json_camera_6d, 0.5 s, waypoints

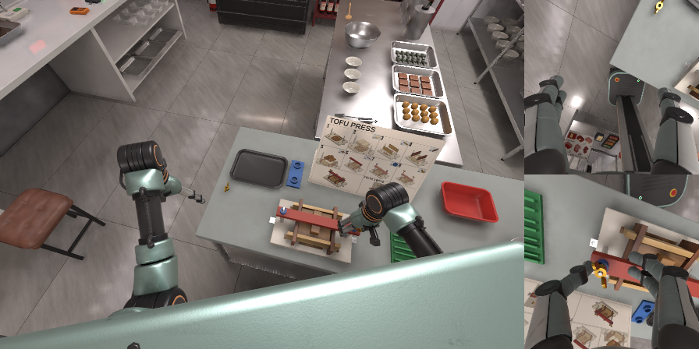R 302 183 754, 0 52 85, -100 9 -5, 47, tips 0 -33 146, 12 31 147, -12 31 146. L -259 89 689, 0 53 85, 99 -14 9, 126, tips 0 75 145, 12 -74 147, -12 -74 147. Base. Camera 1689, 0 -53 -85
{"right": {"position": [0.302, 0.183, 0.754], "rotation": [0.100, 0.848, -0.521, -0.995, 0.087, -0.049], "gripper": 0.047, "thumb": [0.000, -0.033, 0.146], "index": [0.012, 0.031, 0.147], "middle": [-0.012, 0.031, 0.146]}, "left": {"position": [-0.259, 0.089, 0.689], "rotation": [-0.170, -0.837, 0.521, 0.985, -0.145, 0.090], "gripper": 0.126, "thumb": [0.000, 0.075, 0.145], "index": [0.012, -0.074, 0.147], "middle": [-0.012, -0.074, 0.147]}, "base": [0.000, 0.000, 0.000]}

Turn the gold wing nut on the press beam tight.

{"right": {"position": [0.276, 0.169, 0.762], "rotation": [0.390, 0.782, -0.486, -0.921, 0.334, -0.203], "gripper": 0.046, "thumb": [0.000, -0.031, 0.146], "index": [0.012, 0.031, 0.147], "middle": [-0.012, 0.032, 0.147]}, "left": {"position": [-0.261, 0.090, 0.689], "rotation": [-0.170, -0.836, 0.521, 0.985, -0.146, 0.088], "gripper": 0.126, "thumb": [0.000, 0.075, 0.145], "index": [0.012, -0.074, 0.147], "middle": [-0.012, -0.074, 0.147]}, "base": [0.000, 0.000, 0.000]}
